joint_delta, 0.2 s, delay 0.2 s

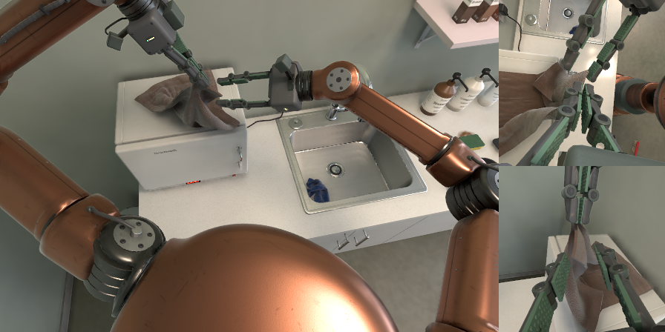R joints 82 27 -67 85 -46 36 -82, 457 288 1463, -18 93 -33, 83 32 46, 40. L joints 54 101 -15 121 129 -88 -13, 427 334 1511, 20 -37 -91, -88 -48 0, 2. Torso joints 668. Camera 42 30 1951, 45 21 -87, 43 -90 0

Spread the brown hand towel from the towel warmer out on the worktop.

R501494497497498496502500 L500500500500501500499498
